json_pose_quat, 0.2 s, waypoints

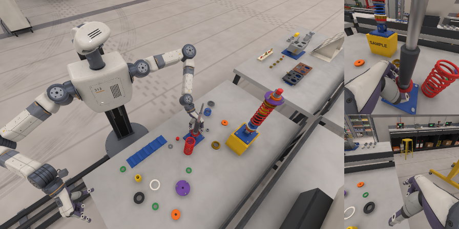R 594 -272 196, 20 57 -80, 94 -34 0, 72, tips 15 -12 123, 15 106 124, 6 43 74, -10 40 66, -21 39 60. L 476 397 80, 46 -45 -77, -70 -71 0, 33, tips 14 -13 124, 15 -78 125, 6 -45 63, -10 -42 56, -22 -42 51. Base. Camera 852 -34 987, -51 32 -80, 51 86 3
{"right": {"position": [0.594, -0.272, 0.196], "rotation": [0.183, -0.775, -0.545, -0.260], "gripper": 0.072, "thumb": [0.015, -0.012, 0.123], "index": [0.015, 0.106, 0.124], "middle": [0.006, 0.043, 0.074], "ring": [-0.010, 0.040, 0.066], "little": [-0.021, 0.039, 0.060]}, "left": {"position": [0.476, 0.397, 0.080], "rotation": [0.129, 0.870, -0.355, 0.316], "gripper": 0.033, "thumb": [0.014, -0.013, 0.124], "index": [0.015, -0.078, 0.125], "middle": [0.006, -0.045, 0.063], "ring": [-0.010, -0.042, 0.056], "little": [-0.022, -0.042, 0.051]}, "base": [0.000, 0.000, 0.000]}

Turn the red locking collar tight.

{"right": {"index": [0.016, 0.106, 0.124], "middle": [0.006, 0.044, 0.074]}, "left": {"position": [0.477, 0.397, 0.080], "rotation": [0.154, 0.840, -0.422, 0.305], "gripper": 0.018, "thumb": [0.017, -0.038, 0.120], "index": [0.017, -0.055, 0.120], "little": [-0.021, -0.041, 0.052]}}
